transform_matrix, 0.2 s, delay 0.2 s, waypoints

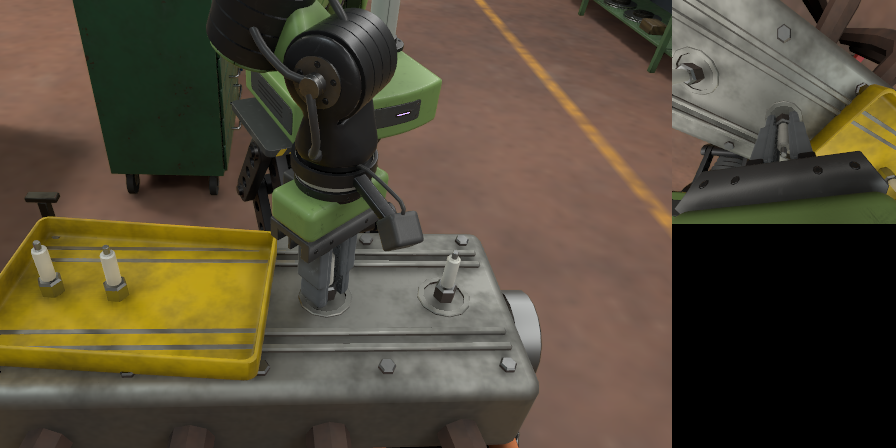R 490 -236 19, -1 1 -100, 31 -95 -1, 18. Camera 818 -421 398, -67 39 -63, 45 89 7
matrix: 0.950 0.312 -0.009 0.490 0.312 -0.950 0.012 -0.236 -0.005 -0.014 -1.000 0.019; gripper: 0.018

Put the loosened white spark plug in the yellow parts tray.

matrix: 0.927 0.374 -0.011 0.491 0.374 -0.927 0.014 -0.235 -0.005 -0.017 -1.000 0.025; gripper: 0.000
